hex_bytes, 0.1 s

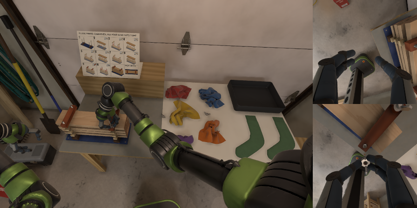R -241 721 410, 0 100 -1, 76 1 65, 11, tips 0 -15 144, 12 12 146, -12 13 146. L -607 716 303, 0 100 0, 57 0 82, 47, tips 0 33 146, 12 -30 147, -12 -31 146. Base. Camera 977, 0 79 61, 100 0 0

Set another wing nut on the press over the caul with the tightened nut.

7FF8058107F5807800FFF8008008008008008008008008007FD8047FE800800800A1B800800800800800800800800800800800800
